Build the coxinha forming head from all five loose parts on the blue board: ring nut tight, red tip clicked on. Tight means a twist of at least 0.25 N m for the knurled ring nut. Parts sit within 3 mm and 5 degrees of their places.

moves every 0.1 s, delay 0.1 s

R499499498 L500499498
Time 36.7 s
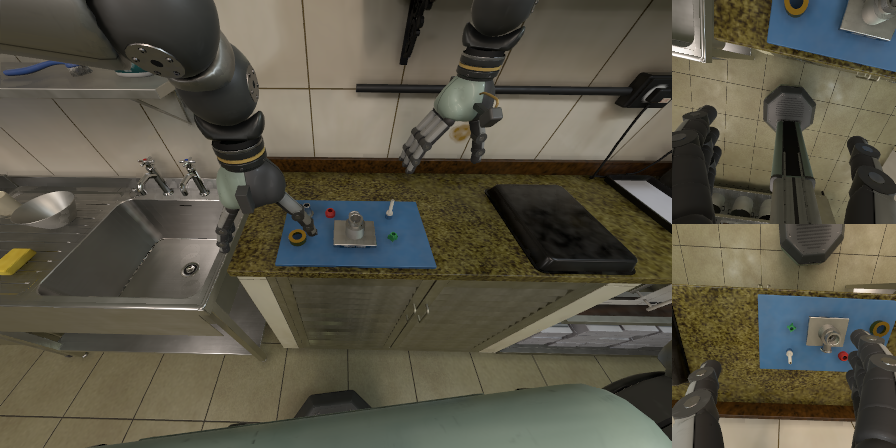C548 R553568354500600500401500490126t500425645i523574647m500574647r477574647e591492288 L469583317500600499599500510126t500576645i523426647m500426647r477426647e404494278

B504500501
B513502504
L499500501 B525503507
B535504510
R497502506 B541505511
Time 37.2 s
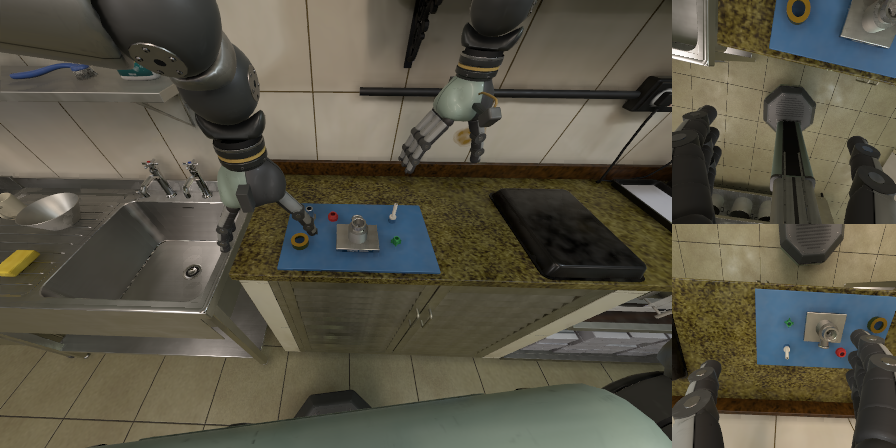C547 R552568355500600500401500490126t500425645i523574647m500574647r477574647e590493291 L469582318500600500600500510126t500576645i523426647m500426647r477426647e404494281

B540505511
B535504509
B524503507
B510501503
hold
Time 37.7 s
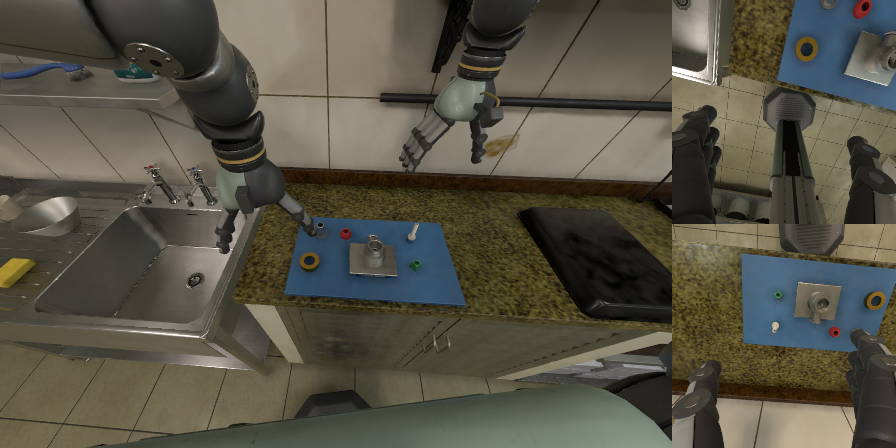C548 R553568352500600499401500490126t500425645i523574647m500574647r477574647e592492284 L470583315500600499599500510126t500576645i523426647m500426647r477426647e405493275

hold
hold
hold
hold
hold
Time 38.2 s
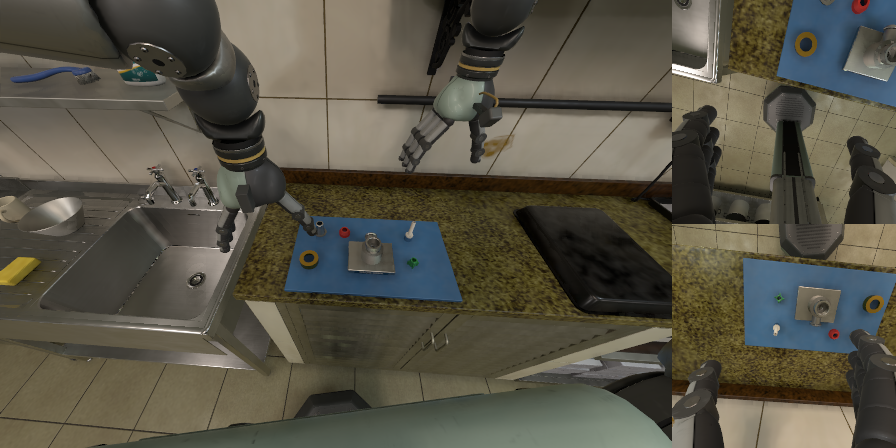C547 R553568354500600499401500490126t500425645i523574647m500574647r477574647e590493289 L469583317500600499600500510126t500576645i523426647m500426647r477426647e404494279

hold
hold
hold
R500499497 L500499497
Ri500504498r500504498
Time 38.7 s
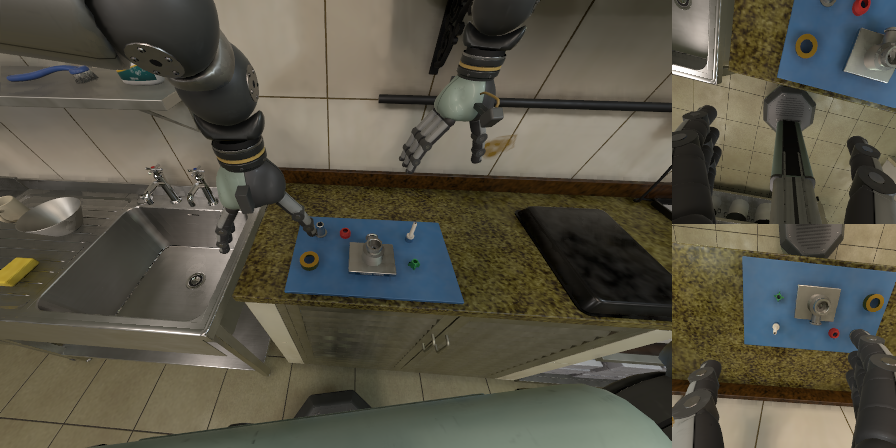C547 R553568354500600500401500490126t500425645i523574647m500574647r477574647e591492288 L469582317500600500600500510126t500576645i523426647m500426647r477426647e404494279

Ri500513494r500513494
Ri500518490r500518490
Ri500524485r500524485
Ri500516489r500516489
Ri500512491r500512491
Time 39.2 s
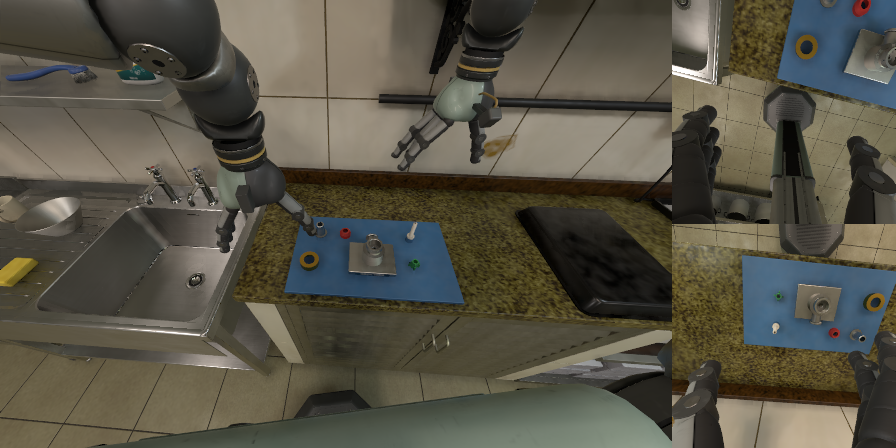C548 R553568354500600499401500490126t500424645i523598633m500574647r477598633e591492288 L469583317500600499599500510126t500576645i523426647m500426647r477426647e404494278

hold
hold
R501506501t500501500m500499500 L499500494
R502514504t500505500m500495500 L497500487
R504526507500500501500t500508500m500492500 L496499477
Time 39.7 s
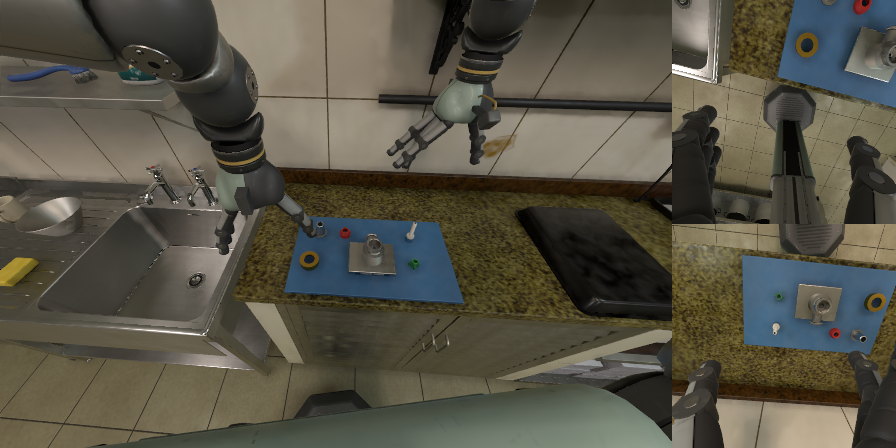C548 R553571355500600499401500490126t500426645i523603629m500572647r477603629e592494289 L469583314500600499600500510126t500576645i523426647m500426647r477426647e403494277

R506536509t500510500m500490500 L495499469
R508543510500500502500t500511500m500490500 L494500463
R509545512501500502500t500509500m500490500 L494500462
R509546513501500502500t500507499m500489499 L494500463e486500485
R508545512500500502500t500506499m500489499e511531519 L495500467
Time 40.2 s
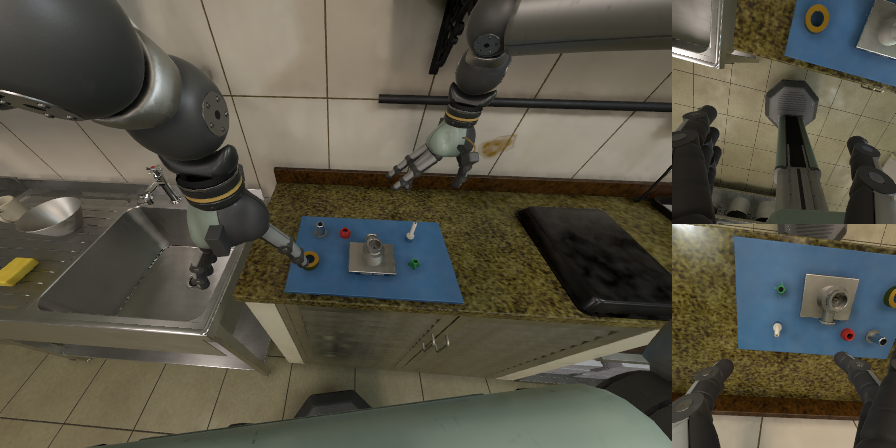C548 R557594362497600499401497489099t500440645i523603629m500556647r477603629e598506298 L466583297500600500599500510126t500576645i523426647m500426647r477426647e394494270

R508545512500500503500t500506500m500489500e514537520 L495500474
R509544512t500507500m500489500e513538518 L497499482
R508538510501500502500t500508500m500489500e509533515 L499499491
R506532508t500509500m500489500e505525511
R504520505t500509500m500488500
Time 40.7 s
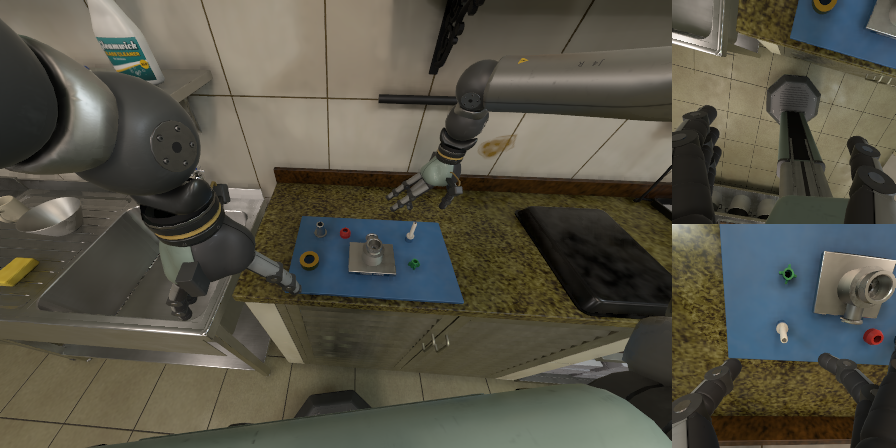C548 R561616368493600499401493489073t500449645i523603629m500540646r477603629e603523306 L464583289500600500599500510126t500576645i523426647m500426647r477426647e391495266

R502512502t500509500m500488500
R500504500t500509500m500489500
Rt500509500m500495500
Rt500509500m500496500
Rt500510500
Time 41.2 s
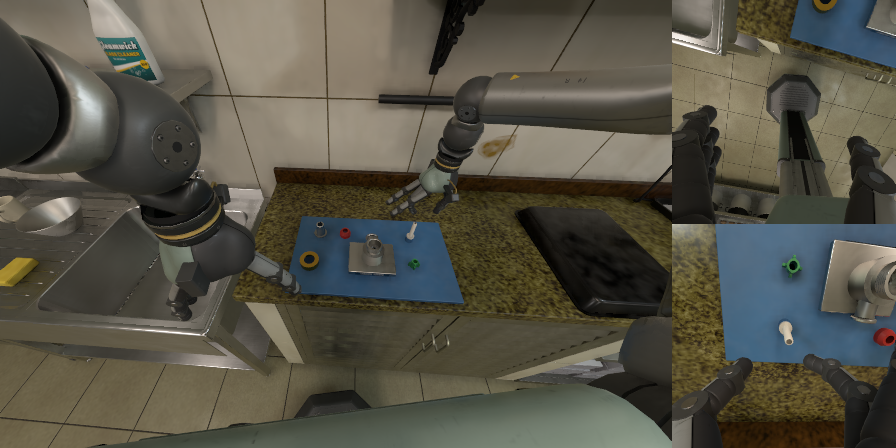C548 R562619369493600500401493489049t500461645i523603629m500527646r477603629e604525307 L465583289500600499600500510126t500576645i523426647m500426647r477426647e391495267

Rt500511500m500498500
Rt500504499i500499500m500494499r500499500
Rt500517496i500496503m500474491r500496503
R499498498t500502499i500501500m500500501r500501500 L499499497
Rt500503500m500502501
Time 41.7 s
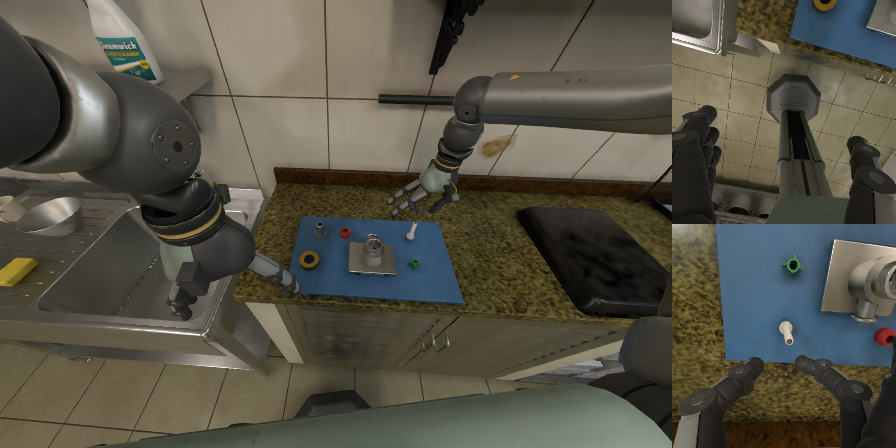C548 R562619369493600500401493489019t500475644i523601631m500511643r477601631e604525307 L464583289500600499599500510126t500576645i523426647m500426647r477426647e391495267

Rm500514504
Rm500507501
hold
R498502498t500502500m500496500
R496508497t500504500e501512505
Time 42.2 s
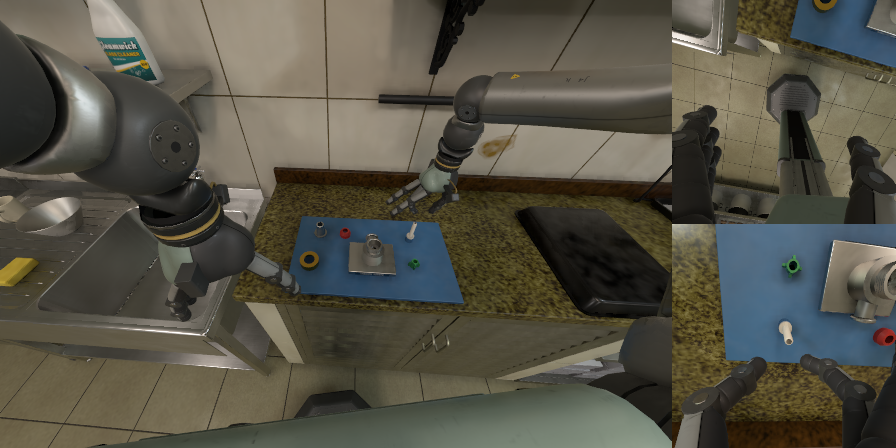C548 R561619369493600500401493489033t500473644i523602629m500524646r477602629e604525307 L464583289500600499599500510126t500576645i523426647m500426647r477426647e391495267

R495515497m500496500e501517507
R494520497499500501500t500504500
R494520497i500500501m500495499r500500501
R496516497t500512496i500496504m500479492r500496504
R498513497t500501500i500499500m500501500r500499500
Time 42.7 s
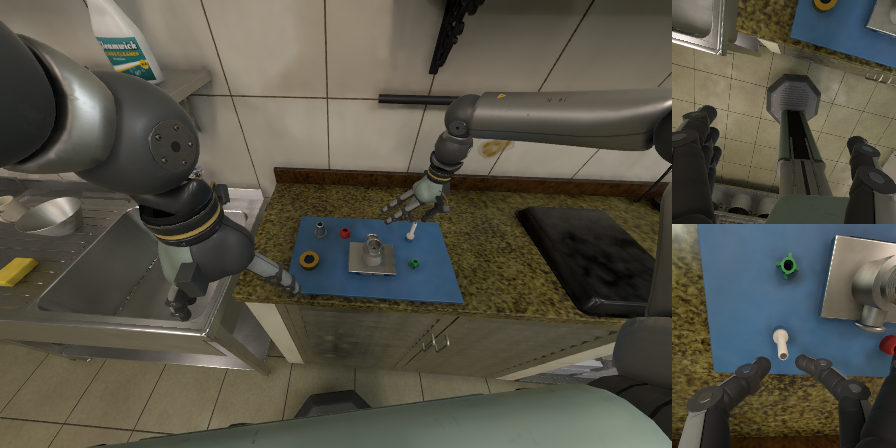C548 R559629368492600498401492489017t500479644i523603629m500514645r477603629e604532310 L464583289500600499599500510126t500576645i523426647m500426647r477426647e391495266

R499512498m500505502
R499511499t500496502i500503498m500511504r500503498e500512504
R500510499e500513504
R500507499e500509503
hold
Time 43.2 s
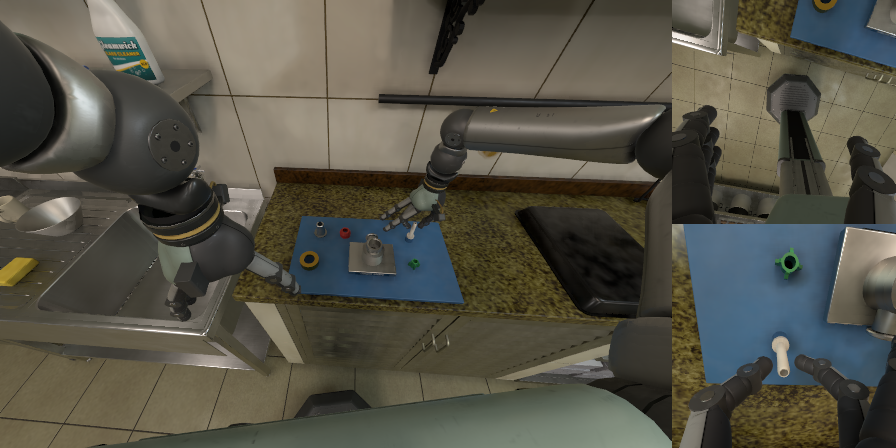C548 R559635368492600499401491489022t500479645i523602630m500519647r477602630e605537311 L464583289500600499600500510126t500576645i523426647m500426647r477426647e391495266

hold
hold
hold
Rt500503500m500496500
R500500499501500499500t500505500m500495500
Rm500495500
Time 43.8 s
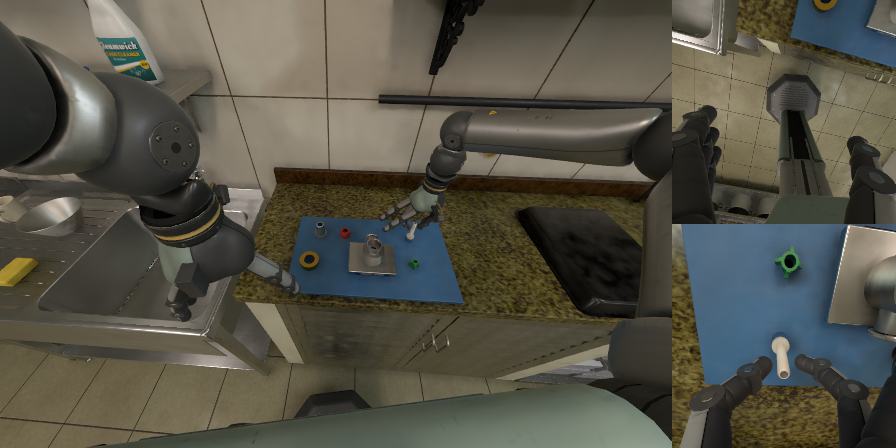C548 R559635368492600499401492489018t500480645i523603629m500517647r477603629e605537311 L464583289500600499600500510126t500576645i523426647m500426647r477426647e391495267

R499499499t500505500m500495500
Rt500505500m500496500
Rt500501500m500498499
Rt500504498i500498502m500492497r500498502
Rt500508497i500495505m500485494r500495505
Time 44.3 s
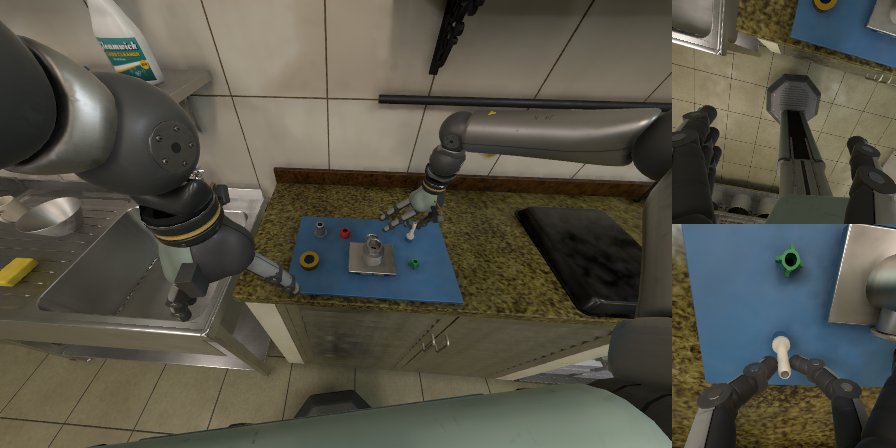C548 R559635368492600499401492489009t500485645i523603629m500512646r477603629e605537311 L464583289500600499600500510126t500576645i523426647m500426647r477426647e391495267

R500497498t500512495i500494505m500481492r500494505
R500495498i500494505m500483492r500494505
R499490499t500512495i500494505r500494505
R499484499i500494505r500494505
R498477498t500512495i500493505r500493505
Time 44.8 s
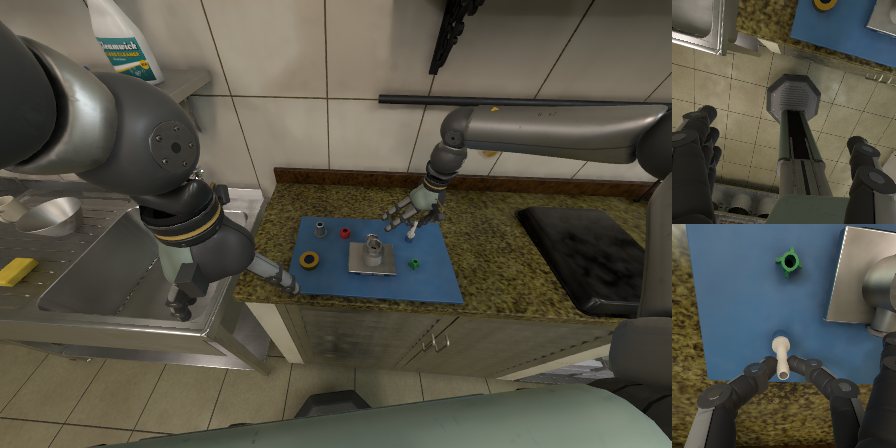C548 R559631368492600499401492489006t500486644i523595636m500510646r477595636e605536310 L464583289500600499599500510126t500576645i523426647m500426647r477426647e391495267

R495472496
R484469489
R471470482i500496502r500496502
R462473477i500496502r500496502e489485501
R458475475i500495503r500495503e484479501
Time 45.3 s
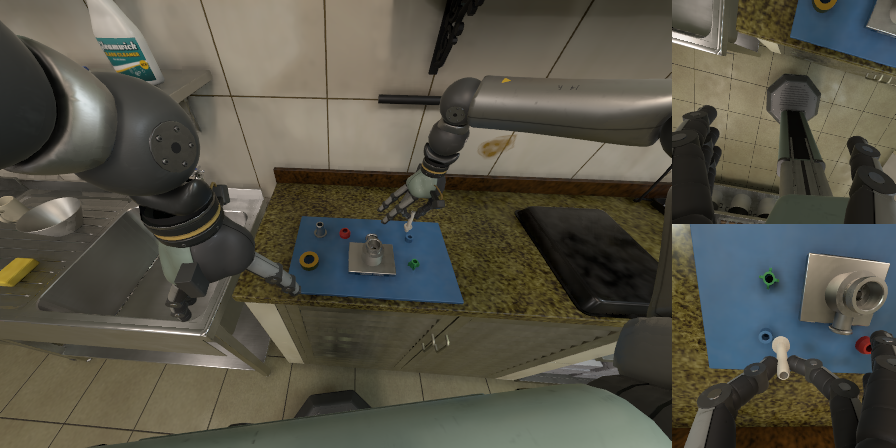C548 R548616362493600500401493489006t500486644i523586641m500510646r477586641e603528309 L464583289500600499600500510126t500576645i523426647m500426647r477426647e391495267

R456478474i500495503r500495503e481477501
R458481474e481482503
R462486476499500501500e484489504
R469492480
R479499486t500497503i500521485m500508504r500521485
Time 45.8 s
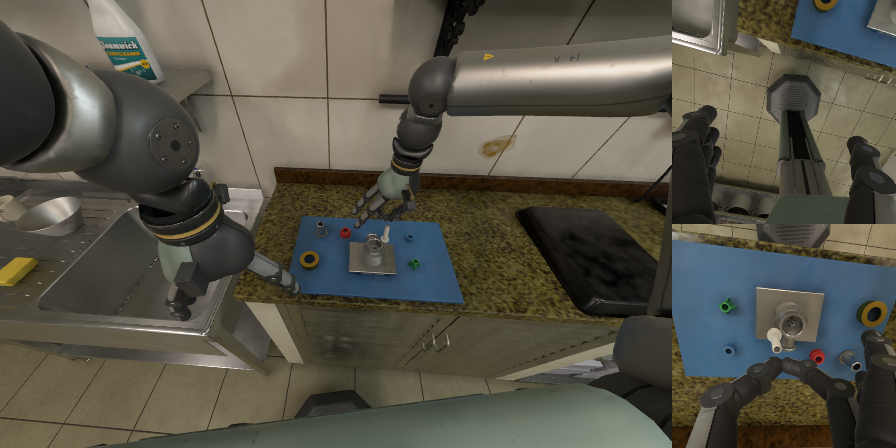C548 R528608350493600499401493490000t500490643i523582644m500503643r477582644e595520310 L464583289500600499600500510126t500576645i523426647m500426647r477426647e392495267

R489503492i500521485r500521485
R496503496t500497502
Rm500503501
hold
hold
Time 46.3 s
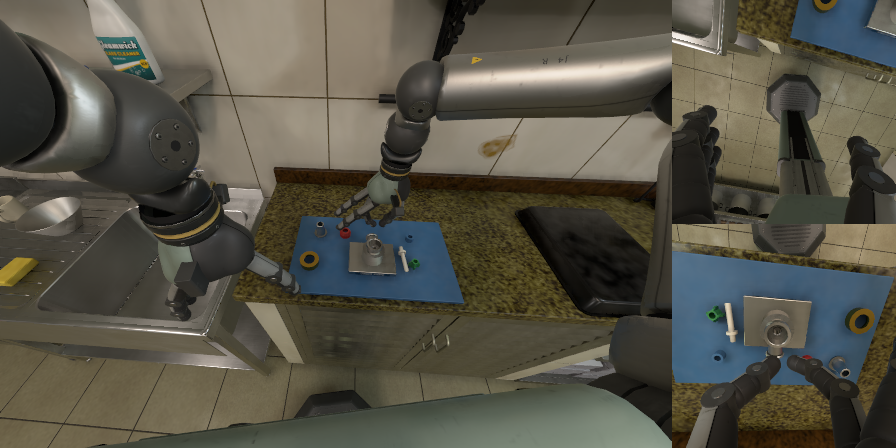C548 R525609347492600499401492489006t500487645i523602629m500511647r477602629e593520311 L464583289500600499599500510126t500576645i523426647m500426647r477426647e391495266

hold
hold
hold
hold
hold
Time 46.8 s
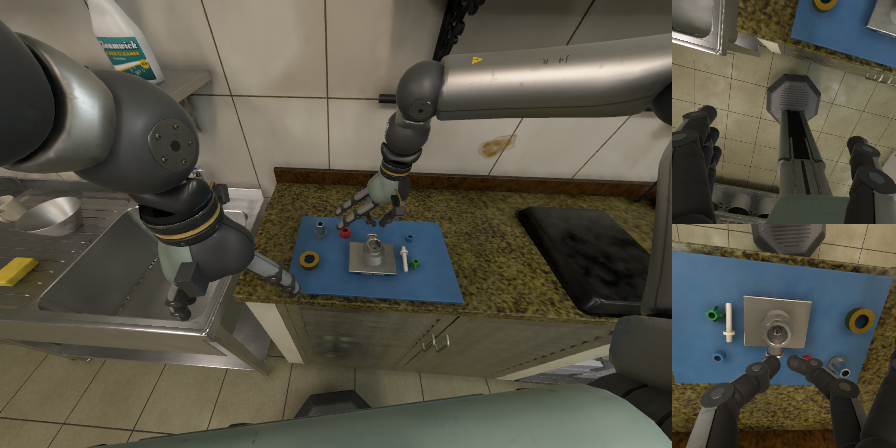C548 R525609348492600499401492489006t500487645i523603629m500511647r477603629e593520311 L464582289500600499600500510126t500576645i523426647m500426647r477426647e391495266

hold
hold
R503502499500494500500t500497500m500503500
R508505499500486500500t500494500m500506500
R513509500500474499500
